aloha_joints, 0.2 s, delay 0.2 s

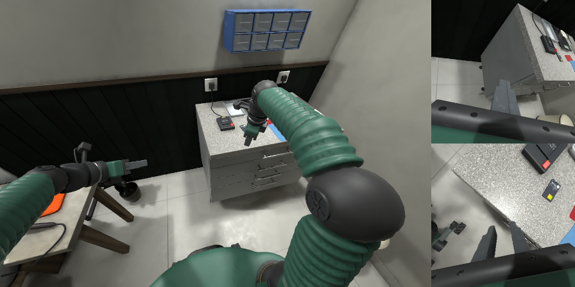R joints 10 10 3 87 -3 68 -62, 523 -271 874, 26 -8 -96, 79 -56 25, 28. L joints 27 0 6 118 60 54 -68, 512 175 860, 57 -53 -63, -36 -85 39, 0. Torso joints 327. Base. Head -14 45. Camera 111 -20 1317, 68 -17 -71, -24 -97 0
[0.466, -0.005, 0.098, 2.056, 1.051, 0.939, -1.184, 0.00, 0.175, 0.169, 0.045, 1.514, -0.054, 1.191, -1.077, 0.25, 0.327, 0.000, 0.000, 0.000, -0.242, 0.786]

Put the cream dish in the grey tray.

[0.466, -0.008, 0.097, 2.058, 1.051, 0.940, -1.184, 0.00, 0.175, 0.166, 0.045, 1.517, -0.053, 1.190, -1.078, 0.25, 0.327, 0.068, -0.098, 0.005, -0.242, 0.787]
